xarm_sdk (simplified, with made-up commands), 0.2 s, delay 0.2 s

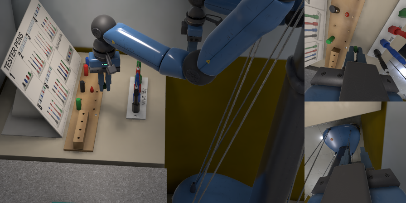R 223 -237 962, 1 0 -100, 0 -100 0, 30. L 511 -22 956, 1 0 -100, -98 -18 -1, 11. Base. Camera 358 1171 1943, 0 -75 -66, -100 -4 5
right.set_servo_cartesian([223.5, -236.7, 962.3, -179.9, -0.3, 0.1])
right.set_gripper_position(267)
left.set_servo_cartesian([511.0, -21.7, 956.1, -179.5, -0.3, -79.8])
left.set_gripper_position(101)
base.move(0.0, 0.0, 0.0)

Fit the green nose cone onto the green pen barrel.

right.set_servo_cartesian([223.4, -237.0, 962.2, -179.9, -0.3, 0.1])
left.set_servo_cartesian([450.2, -94.9, 1007.5, -180.0, 0.2, -51.4])
left.set_gripper_position(0)
base.move(-0.1, -0.1, 0.0)
